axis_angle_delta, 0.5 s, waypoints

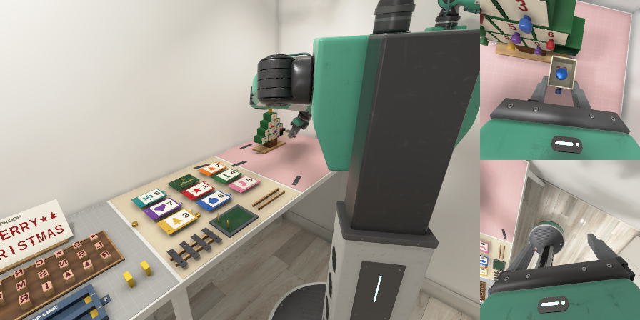R 492 -304 1244, 0 0 -100, 0 -100 0, 110. L 784 207 853, 28 42 -86, 83 -56 -1, 47. Base. Camera -631 201 1366, 88 20 -43, 20 -98 -6

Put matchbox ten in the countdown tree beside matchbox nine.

right position: 0.0 0.0 0.0
left position: 0.8 1.1 0.1; rotation: -0.86 0.28 0.42 1.1; gripper: 4.3
base: 0.0 0.0 0.0
